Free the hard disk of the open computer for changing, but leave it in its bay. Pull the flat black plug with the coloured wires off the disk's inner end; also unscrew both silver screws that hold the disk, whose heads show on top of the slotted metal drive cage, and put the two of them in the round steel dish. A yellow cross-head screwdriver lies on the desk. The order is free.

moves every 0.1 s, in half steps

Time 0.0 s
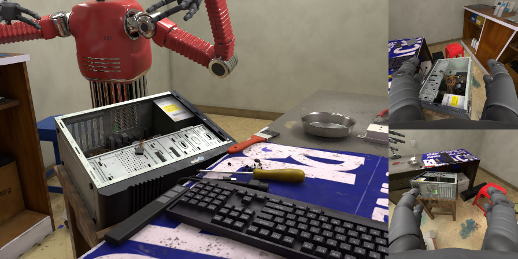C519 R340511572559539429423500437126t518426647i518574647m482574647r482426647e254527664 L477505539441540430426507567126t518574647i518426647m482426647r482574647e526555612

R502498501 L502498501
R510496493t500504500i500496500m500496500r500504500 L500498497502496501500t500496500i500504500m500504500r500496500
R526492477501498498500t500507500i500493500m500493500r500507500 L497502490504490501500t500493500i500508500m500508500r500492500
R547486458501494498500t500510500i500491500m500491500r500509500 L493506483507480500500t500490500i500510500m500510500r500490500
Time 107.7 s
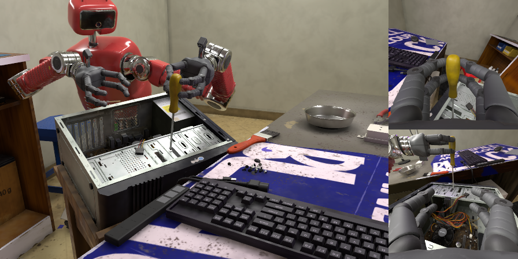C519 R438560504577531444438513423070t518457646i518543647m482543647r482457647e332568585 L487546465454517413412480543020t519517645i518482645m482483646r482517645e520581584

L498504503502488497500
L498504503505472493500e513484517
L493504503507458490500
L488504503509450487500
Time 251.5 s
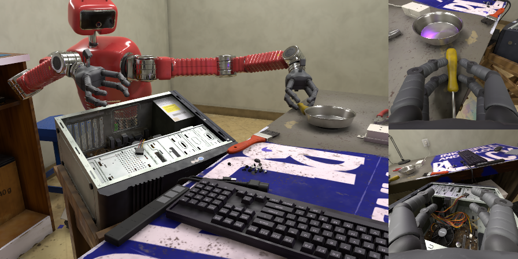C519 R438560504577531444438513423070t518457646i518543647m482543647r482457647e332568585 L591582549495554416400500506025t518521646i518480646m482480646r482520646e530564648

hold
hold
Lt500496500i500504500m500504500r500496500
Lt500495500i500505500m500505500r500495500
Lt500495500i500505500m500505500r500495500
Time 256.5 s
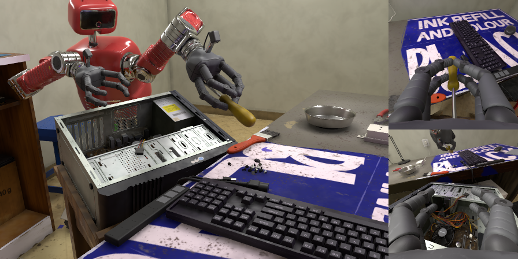C519 R438560504576531444438513423070t518457646i518543647m482543647r482457647e332568585 L518550442553555436423500436000t518506646i518493646m482485646r482515646e491515565

L454502430498488499500
L469516441498490499500
L486542451500494500500
L506558465500496500500
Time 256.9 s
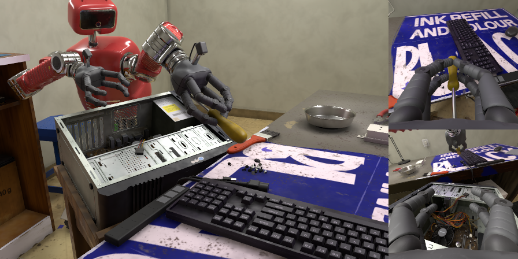C519 R438560504576531444438513423070t518457646i518543647m482543647r482457647e332568585 L513556431557555440427501431000t518506646i518493646m482485646r482515646e473526549

L512552479
L510530490
L505510496
hold
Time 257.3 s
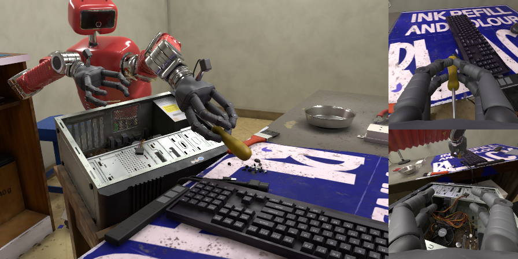C519 R438559504577531444438513423070t518457646i518543647m482543647r482457647e332568585 L515563428558555440428500431000t518506646i518493646m482485646r482515646e471534546

hold
hold
hold
L502516501497494498500
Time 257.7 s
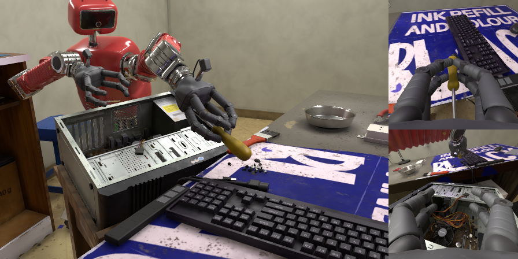C519 R438560504577531444438513423070t518457646i518543647m482543647r482457647e332568585 L515563428558555440428500431000t518506646i518493646m482485646r482515646e471534546

L504534498493488495500
L503548495493486495500
L503548495493488495500
L505540496495492497500
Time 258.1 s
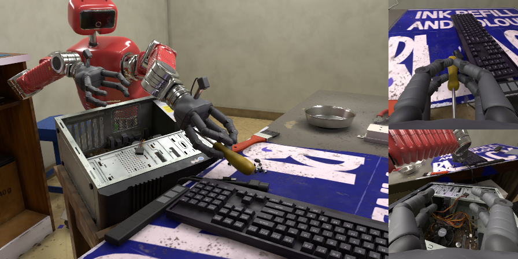C519 R438560504577531444438513423070t518457646i518543647m482543647r482457647e332568585 L516573427565550443434500425000t518506646i518493646m482485646r482515646e468539543

L506534499498496499500
L504530498500498500500
L503524500
L502520501
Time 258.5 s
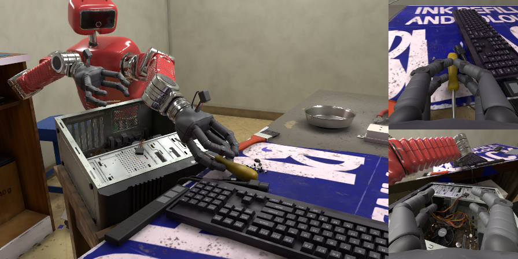C519 R438560504577531444438513423070t518457646i518543647m482543647r482457647e332568585 L516579427566550444435500424000t518506646i518493646m482485646r482515646e466545541

L502516501
hold
hold
hold
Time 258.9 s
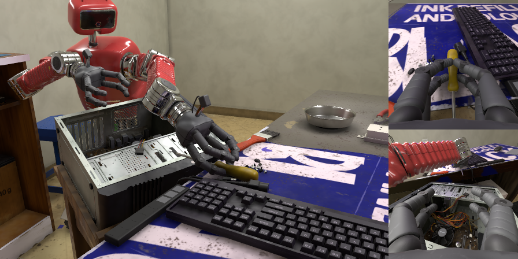C519 R438560504577531444438513423070t518457646i518543647m482543647r482457647e332568585 L517581427566550444435500424000t518506646i518493646m482485646r482515646e466546541

hold
hold
Lt500499500i500502499m500504499r500496499
Lt500505500i500496500m500501499r500500499
Lt500512501i500489501m500496500r500504500
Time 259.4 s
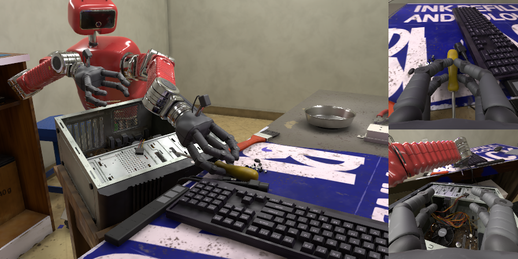C519 R438560504577531444438513423070t518457646i518543647m482543647r482457647e332568585 L517581427566550444435500424002t518509646i518491646m482484646r482516646e466546541

Lt500513501i500487501m500494500r500506500
hold
Lt500504500
Lr500501500
Li500499500
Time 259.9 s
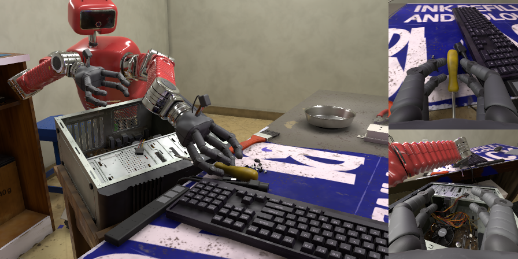C519 R438560504577531444438513423070t518457646i518543647m482543647r482457647e332568585 L517581427566550444435500424026t518521647i518479647m482479646r482521646e466546541

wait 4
L497492505
L488484513
L477478523498500499500
L464484533498498496500e520434524
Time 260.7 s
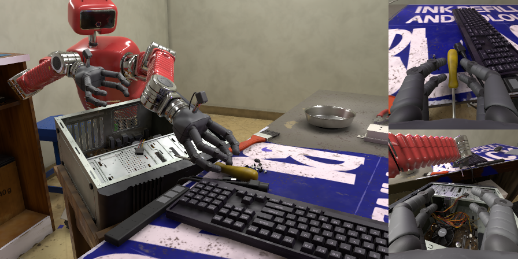C519 R438559504577531444438513423070t518457646i518543647m482543647r482457647e332568585 L514579429566549443435499424026t518521647i518479647m482479646r482521646e468539543

L454492541496498495500e529440528
L446496545495498494500e530452527
L447498546495498494500e526466521
L454502536e523484516
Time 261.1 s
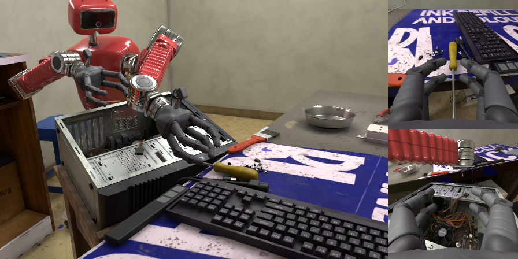C519 R438559504577531444438513423070t518457646i518543647m482543647r482457647e332568585 L504578437569544443436500423026t518521647i518479647m482479646r482521646e474528549

L467512528498498499500e522500511
L475514521e517506504
L483510517e509502504
L491504509
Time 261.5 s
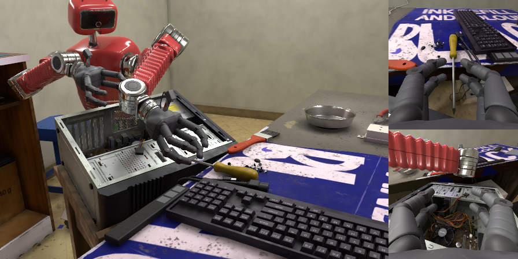C519 R438559504577531444438513423070t518457646i518543647m482543647r482457647e332568585 L498581442570543443437499423026t518521647i518479647m482479646r482521646e478528550

hold
hold
hold
Lt500498500i500502500m500501500r500499500
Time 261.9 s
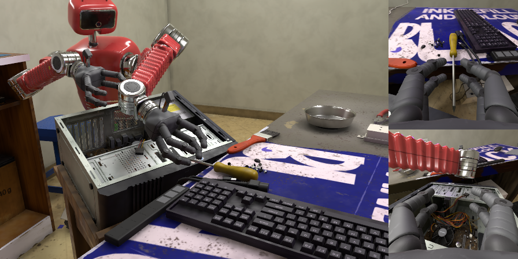C519 R438560504577531444438513423070t518457646i518543647m482543647r482457647e332568585 L498581442570543443437500423026t518521647i518479647m482479646r482521646e477528550

Lt500495500i500505500m500504500r500495500
Lt500494500i500506500
Lt500494500i500506500m500504500r500495500
Lt500495500i500506500m500504500r500495500
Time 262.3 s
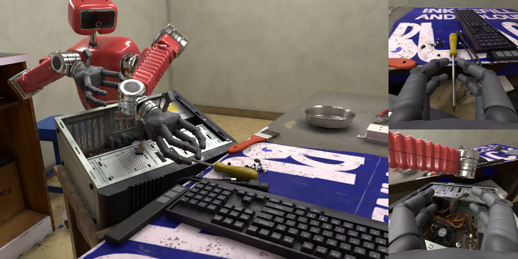C519 R438560504577531444438513423070t518457646i518543647m482543647r482457647e332568585 L498581442570543443437500423012t518514647i518486647m482483646r482516647e477528550

Lt500495500i500506500m500504500r500495500
Lt500495500i500506500m500505500r500495500
Lt500495500i500506500m500505500r500495500
Lt500495500i500506500m500505500r500495500
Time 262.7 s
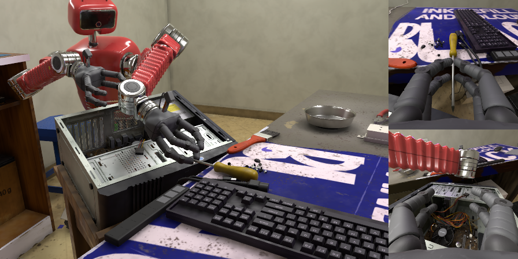C519 R438560504577531444438513423070t518457646i518543647m482543647r482457647e332568585 L498581442570543443437500423000t518507647i518492647m482489646r482510647e477528550

Lt500496500m500505500r500495500
Li500503499m500505500r500495500
Lt500496498i500506497m500504498r500496498
Lt500496497i500507496m500505497r500495497
Li500507497
Lt500496498
hold
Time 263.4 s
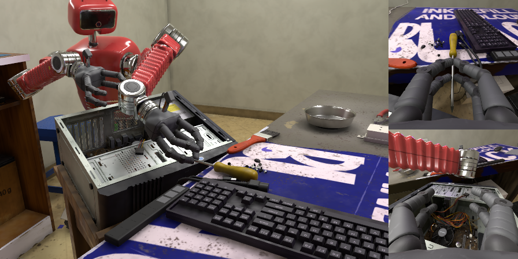C519 R438560504577531444438513423070t518457646i518543647m482543647r482457647e332568585 L498581442570543443437500423000t518506647i518494647m482490646r482508646e477528550

L496496495500498500500
L490496486500496500500t500496498i500506497
L485496480500496500500
L485496480500496500500t500497498e474526479
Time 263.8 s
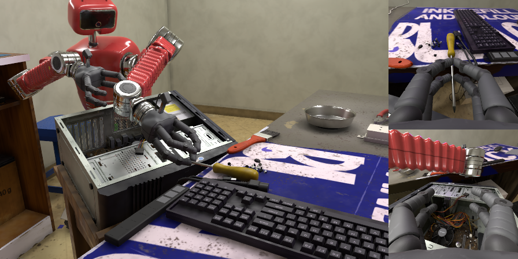C519 R438560504576531444438513423070t518457646i518543647m482543647r482457647e332568585 L496581439571544445439500421000t518506646i518494647m482491646r482508646e473530548

L485496480500496500500i500505498e476528483
L488498479500494500500e474534481
L491496479e470528481
L491496481500496500500
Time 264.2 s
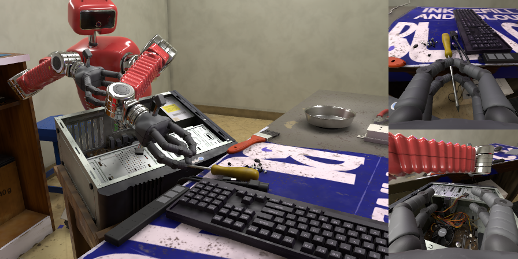C519 R438559504576531444438513423070t518457646i518543647m482543647r482457647e332568585 L493581434573544447441500419000t518507646i518494647m482491646r482508647e468536544

L494496488
hold
Lt500497499
Li500504498
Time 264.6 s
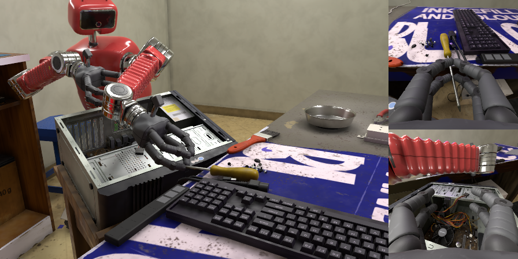C519 R438559504577531444438513423070t518457646i518543647m482543647r482457647e332568585 L493581433573544448442500418000t518507646i518494647m482491646r482508647e465538543

hold
hold
L500496490
L501496481
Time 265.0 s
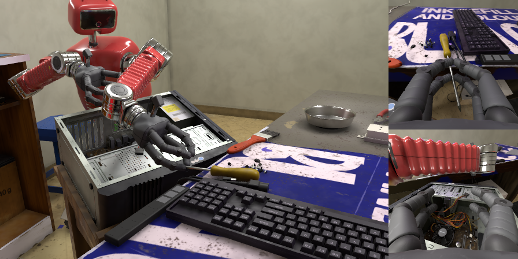C519 R438559504577531444438513423070t518457646i518543647m482543647r482457647e332568585 L493581432573544448442500418000t518507646i518494647m482491646r482508647e464538542

L511498481
L523496485
L531496490
L529496491
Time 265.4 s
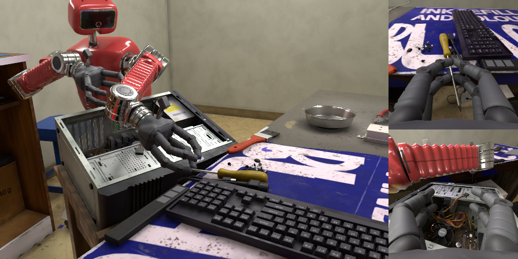C519 R438560504577531444438513423070t518457646i518543647m482543647r482457647e332568585 L497581429573544448442500418000t518507646i518494647m482491646r482509647e461543541

L521496495t500498499
Li500504498
Lt500498498
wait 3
L503496507498496499500
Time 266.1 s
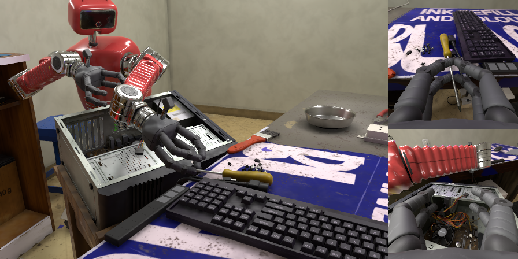C519 R438560504577531444438513423070t518457646i518543647m482543647r482457647e332568585 L499581428573544448442500419000t518507646i518494646m482491646r482509647e461545540

L505496513498490499500
L506496516498488499500
L507498517498488499500
L507498517498488496500
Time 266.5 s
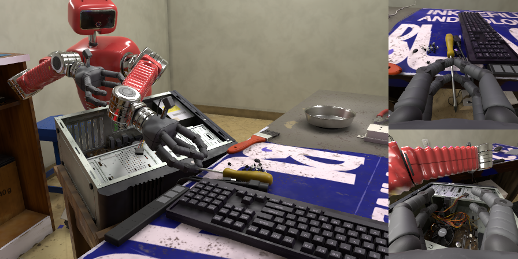C519 R438560504577531444438513423070t518457646i518543647m482543647r482457647e332568585 L500581431577543453448499414000t518507646i518495646m482491646r482508646e460545540

L506496516498488496500
L504496515498490499500
L504496515498492499500
L505496511500494500500
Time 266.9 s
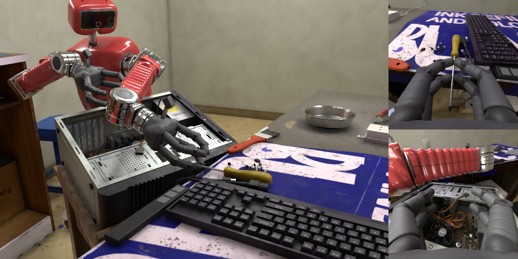C519 R438560504577531444438513423070t518457646i518543647m482543647r482457647e332568585 L501581434581541458454499411000t518507646i518495646m482491646r482508646e459545540

hold
hold
hold
L509496501498500499500
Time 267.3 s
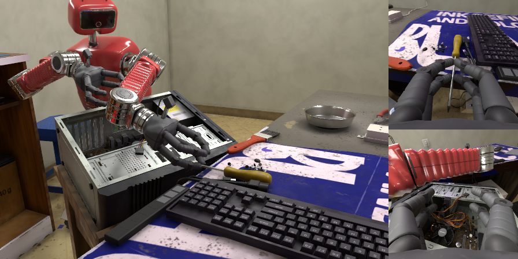C519 R438559504577531444438513423070t518457646i518543647m482543647r482457647e332568585 L502581434582541459456500410000t518507646i518495646m482491646r482508646e459546540

L517496497
L522496496500502497500
L522496496
L524496497500504497500i500503498
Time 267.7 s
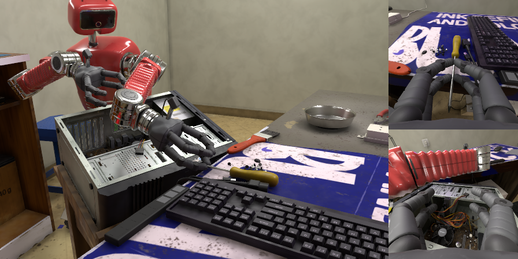C519 R438560504577531444438513423070t518457646i518543647m482543647r482457647e332568585 L505581433582540458455500411000t518507646i518495646m482491646r482508646e460547539

L522498496498504499500
L522496494498504499500t500498499
L523496492498504499500i500503499
L523498492498504499500
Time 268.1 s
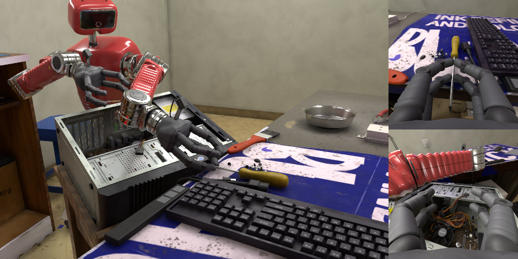C519 R438560504577531444438513423070t518457646i518543647m482543647r482457647e332568585 L510581432581538456452500412000t518507645i518494646m482491646r482508646e461549540

L521496495498504499500
L514496498498504499500
hold
hold
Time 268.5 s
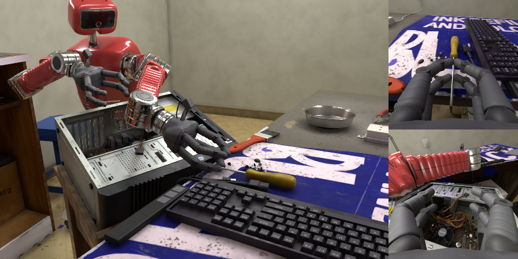C519 R438559504577531444438513423070t518457646i518543647m482543647r482457647e332568585 L513581431580538454450499413000t518507645i518494646m482491646r482508646e463550540

hold
L498496496500504500500
L496496492500508500500
L495496489500510500500
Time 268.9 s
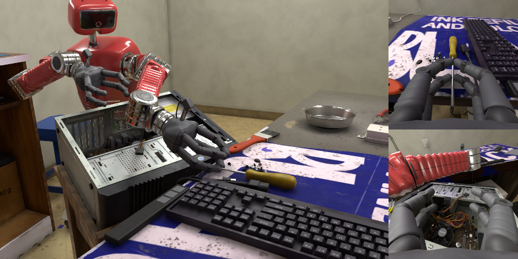C519 R438560504577531444438513423070t518457646i518543647m482543647r482457647e332568585 L512581430579537451448500415000t518507645i518494646m482491646r482508646e463549540

L495496489500510500500
L495496489500510500500
L495496489500508500500
L497496493t500497499
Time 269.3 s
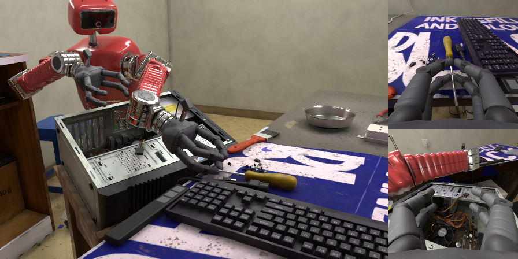C519 R438559504577531444438513423070t518457646i518543647m482543647r482457647e332568585 L511581427576537447442500418000t518507645i518494646m482491646r482508646e464549540

L498498499500502500500
Li500504499
hold
hold
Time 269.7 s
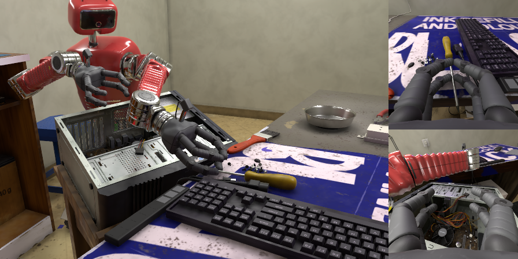C519 R438559504577531444438513423070t518457646i518543647m482543647r482457647e332568585 L511581427575537446442500419000t518507646i518494646m482491646r482508646e464549540

Lt500499500i500503499m500503499r500496499
Lt500503500i500497500m500499500r500500499
Lt500509501i500490501m500495501r500505500
Lt500510501i500488501m500494501r500507500
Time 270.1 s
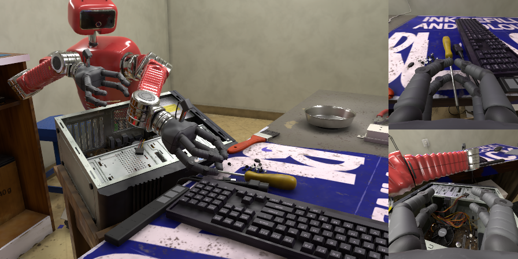C519 R438560504577531444438513423070t518457646i518543647m482543647r482457647e332568585 L511581426575537446442500419004t518511646i518491646m482489646r482510646e464549540

Li500491500m500495500r500507500
Lt500502500i500496500m500497500r500504500
hold
hold
L499490502i500501500
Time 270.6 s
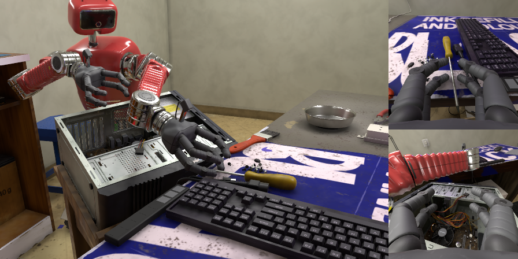C519 R438560504577531444438513423070t518457646i518543647m482543647r482457647e332568585 L511581426575537446442500419019t518517647i518483647m482484647r482516646e464549540

L495476507t500499500
L492462511
L489454519502502501500t500499500
L483448524503502502500e531444522
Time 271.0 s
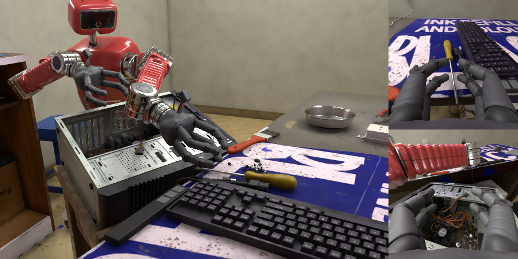C519 R438559504577531444438513423070t518457646i518543647m482543647r482457647e332568585 L510577428575537446442500419017t518516647i518484647m482484647r482516646e466542542

L473436535505502506500
L468428541507502507500
L468428541509504509500
L473438537508504506500
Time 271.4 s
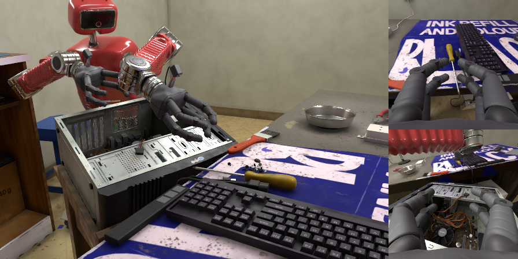C519 R438559504577531444438513423070t518457646i518543647m482543647r482457647e332568585 L503562436572543446439501420017t518516647i518484647m482484647r482516646e473528548

L480454528507502505500
L487470518
hold
L500494503
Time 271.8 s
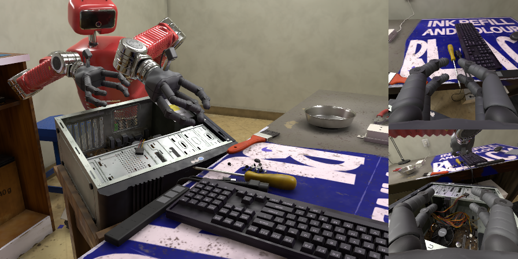C519 R438560504577531444438513423070t518457646i518543647m482543647r482457647e332568585 L500556439570546446439502421017t518516647i518484647m482484647r482516646e475523551

hold
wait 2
Lt500507502i500493502m500493502r500507502
Lt500523505i500476505m500475505r500525505
Lt500542503i500456503m500456503r500543503
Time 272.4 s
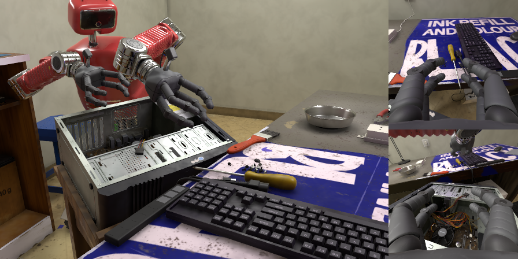C519 R438560504577531444438513423070t518457646i518543647m482543647r482457647e332568585 L500556439571546447439502421048t518532651i518468651m482469651r482532651e475523551

Lt500547498i500452498m500453498r500548498
Lt500531496i500466495m500466495r500534495
Lt500517495i500483495
Lt500507498
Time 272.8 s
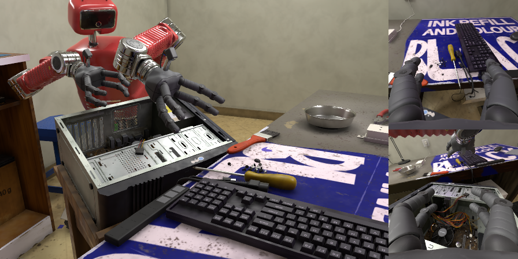C519 R438560504577531444438513423070t518457646i518543647m482543647r482457647e332568585 L500556439571546447439502421126t518573647i518427647m482428647r482572647e475523551

Lt500504499
Lt500501500
L500496503502500501500t500496500i500501500m500501500r500499500
L497500508504502505500t500492500i500505500m500504500r500495500
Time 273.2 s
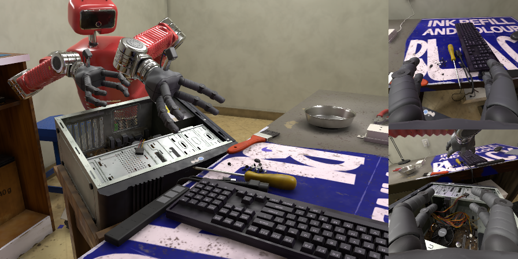C519 R438560504577531444438513423070t518457646i518543647m482543647r482457647e332568585 L500556439570547447439502421126t518572647i518427647m482428647r482572647e475523551

L494504515507504507500t500490500i500508500m500508500r500492500
L492506521510504510500t500490500i500510500m500510500r500490500
L491508523513506512500t500491500i500510500m500510500r500490500
L490510525515506513500t500493500i500510500m500510500r500490500
